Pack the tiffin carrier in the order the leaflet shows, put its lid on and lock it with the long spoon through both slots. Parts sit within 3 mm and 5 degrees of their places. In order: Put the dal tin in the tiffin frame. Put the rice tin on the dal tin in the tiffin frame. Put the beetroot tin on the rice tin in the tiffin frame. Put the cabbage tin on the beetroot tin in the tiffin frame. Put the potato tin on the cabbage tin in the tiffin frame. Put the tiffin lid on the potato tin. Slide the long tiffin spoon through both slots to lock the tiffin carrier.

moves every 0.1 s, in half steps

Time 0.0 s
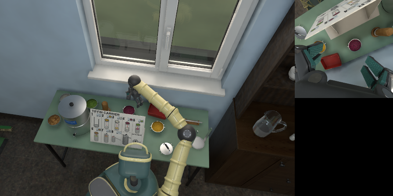C555 R491856490500600500438500578112e574824407

hold
R500496500
R500490500e500490500
R500480500e500478500
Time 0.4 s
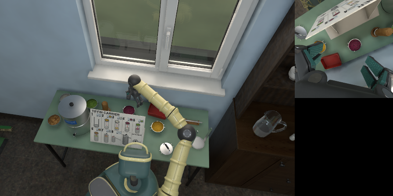C555 R491854490500600500438500578112e573823407

R500468498e502468500
R500460498e500462500
R500452500e498456500
R500448500e498454498
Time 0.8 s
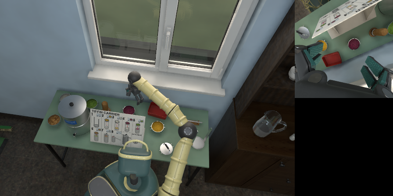C555 R491845490500600500438500578112e573815407

R500452500e498456498
R500460500e500462500
R500462500e500462500
R500464500e500462500
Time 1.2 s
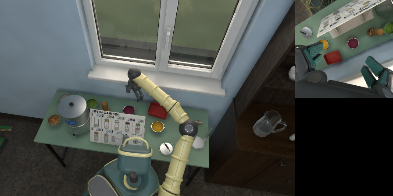C555 R491836490500600500438500578112e573806407

R500464500e500462500
R500460500e500460500
R500458500e500460500
R500460498e500462500
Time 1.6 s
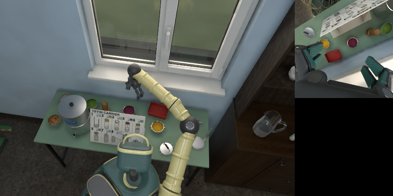C555 R491827490500600500438500578112e573798407

R500464498e500464500
R500464500e500464500
R500462500e500462500
R500464500e500462500
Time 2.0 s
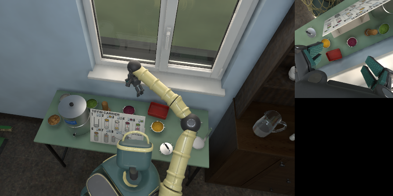C555 R491819490500600500438500578112e573790407

R500462500e500462500
R500460500e500462500
R500460500e500462500
R500462498e500462500
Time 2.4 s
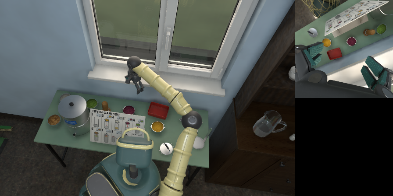C555 R491812490500600500438500578112e573781407

R500466500e502464500
R500464500e500462502
R500460500e500460502
R498462498e502460500
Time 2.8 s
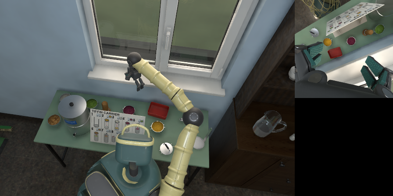C555 R491803490500600500438500578112e573773407

R498470498e504464502
R500482500e502476502
R502492500
R500498500
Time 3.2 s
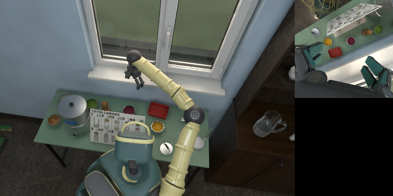C555 R491800490500600500438500578112e574768407

hold
hold
hold
R508496497500506500500e505488491
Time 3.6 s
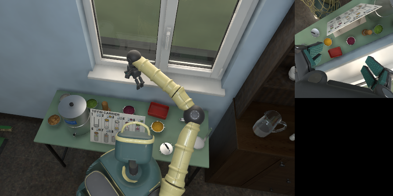C555 R491800490500600500438500579112e573768407

R516494497500512500500e507472483
R529488491500522500500e511450467
R541484488500534500500e514434453
R555480485500544500500e524442450
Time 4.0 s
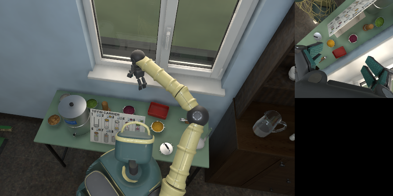C555 R498797488500600500455500589112e576758401

R565478484500550500500e534460455
R571478484500554500500
R571478484500556500500
R571482482500554500500
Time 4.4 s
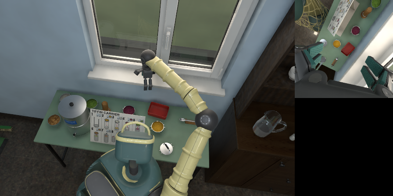C555 R513793484500600500494500600112e584751391

R569482482500554500500
R571484484500554500500
R571486482498554500500
R571488482498554500500
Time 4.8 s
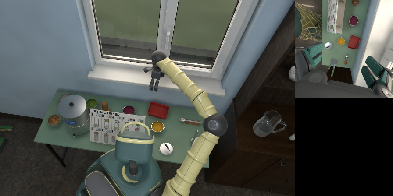C555 R526790481500600500530500595112e592746381

R571488482500556500500
R571492482500554498500
R571494482500554498500
R567496484500550500500e531492463
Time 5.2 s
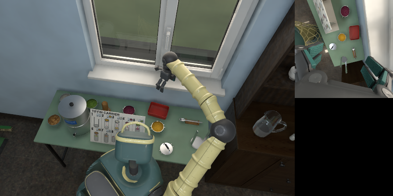C555 R543789476500600500570500572112e598741372

R561500485500546500500e529498469
R551506487500538500500e522496474
R539504490500530500500
R524502494500520498500
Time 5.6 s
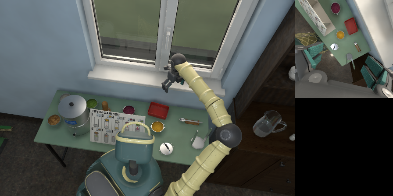C555 R553789474500600500586500551112e603740365

R514502497500512498500
R506500499
hold
R500500500500500500500
R498500500
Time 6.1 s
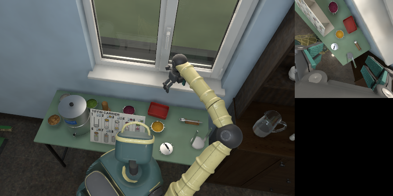C555 R555790473500600500588500548112e603740364

B499500499
B492500491
B478500476
R497496492 B464501460
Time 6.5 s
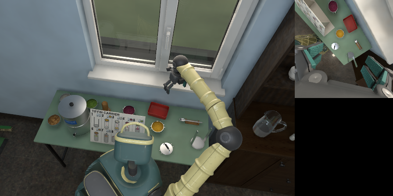C555 R557791470500600500589500545112e601740358

B453502447
R496494490 B446503440
B443503439
B446503442
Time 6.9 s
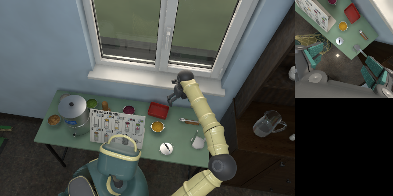C555 R560790445500600500595500531112e586740325

R497500503 B453502450
B465501464
B480501480
R506504508 B493500496
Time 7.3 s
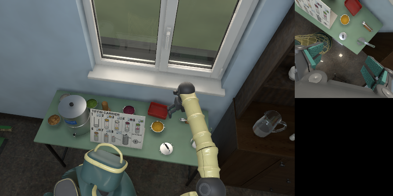C555 R559789423500600501598499519112e572740304

R504504509 B499500512
R500502504 B500500526
R494498502 B500500538
R494498502 B501500550
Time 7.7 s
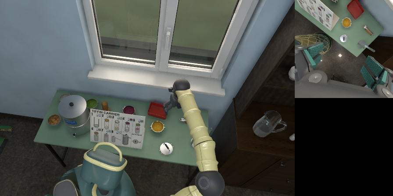C555 R551789431500600500597500525112e572740313

B501500560
R501502504 B501500567
R496500501 B500500573
B500500576
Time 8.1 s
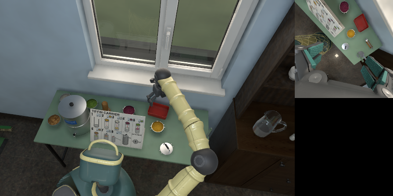C555 R526790449500600500590500543112e569740338

B500500576
B500500574
B500500570
B500500563
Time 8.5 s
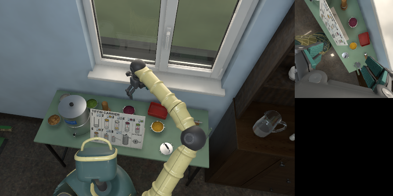C555 R497790462500600500580500560112e560740364

B500500554
B500500543
R504498499 B500500531
B500500517
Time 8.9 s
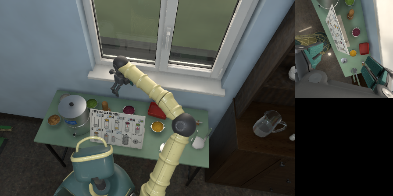C555 R474790468500600500570500571112e552740378

hold
R502500498
R502500498
hold
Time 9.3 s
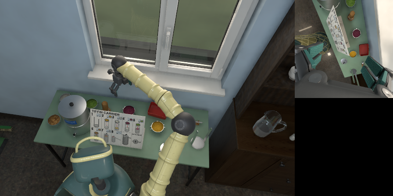C555 R471790468500600500569500573112e551740379

hold
hold
R502504502500502500500
R506514508500508500500
R515532516500514500500
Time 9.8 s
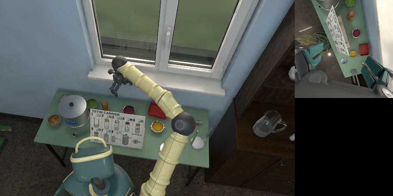C555 R472791468500600500571500571112e551740379

R525550524502522500500
R534568530502532500500
R544584533502538502500
R551600536502544502500
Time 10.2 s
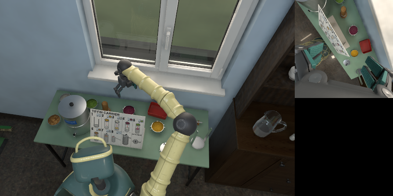C555 R478802474500600501582500557112e555744381

R559614538502550502500
R566628535500554500500
R573638531500558500500
R579646522502560500500
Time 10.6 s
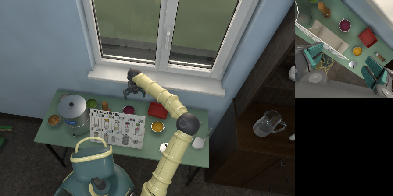C555 R493832482499600500599501516112e560752385

R585650513502562500500e531534507
R587650505502562500500
R585648497502560500500
R583646488500558500500
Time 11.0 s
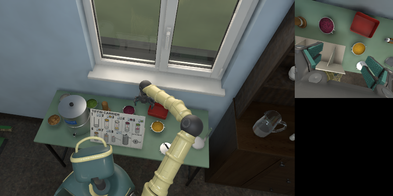C555 R511865483499600501596501471112e567761387

R581638479500556500500
R576628474500552498500
R567616468500546498500
R559600468500540500500
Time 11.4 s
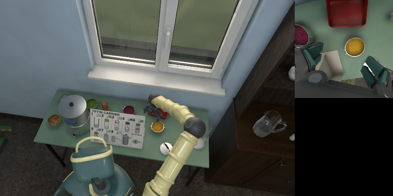C555 R527893478500600501577501437112e573769388

R550584470500534500500
R541568472498528498500
R530550478498520498500
R518532484500514500500
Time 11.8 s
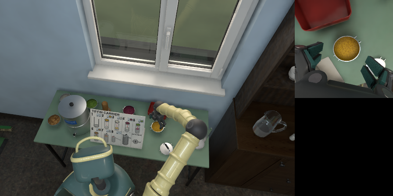C555 R536908472500600500562500421112e576774389

R510516492
R505504497
hold
hold
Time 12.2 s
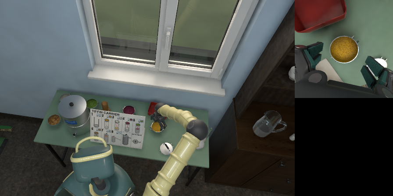C555 R538911471500600500559500420112e577774389

hold
hold
R498510502
R500524502
R502542500500502498500
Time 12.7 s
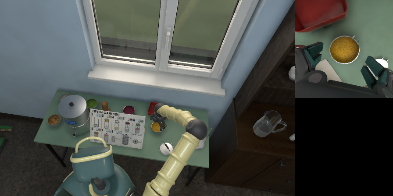C555 R538912471500600500560500420112e576776390

R502552500e489526522
R500554500e489530522
R500550498500500500500e494530517
R500536500e497522512
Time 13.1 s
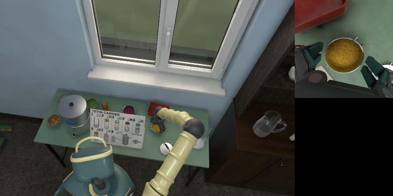C555 R538924471500600500559500419112e575782394

R500522500e498514508
R498510500e497506505
R498504500e498500502
hold
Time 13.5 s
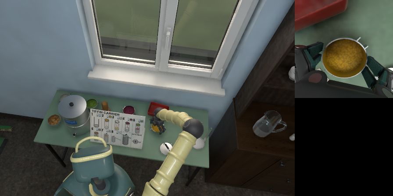C555 R538927471500600500559500419112e574784395

hold
R500498500500500500460
R500498498500500500460
R500500498500500500460
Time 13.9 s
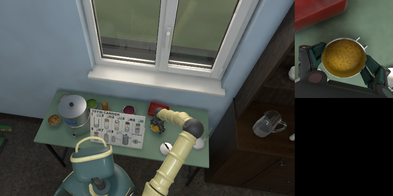C555 R538927471500600500559500419103e574784395

R502502500500500500490
R500494500500500500490
R500482500500500500490
R500456500
R500428500
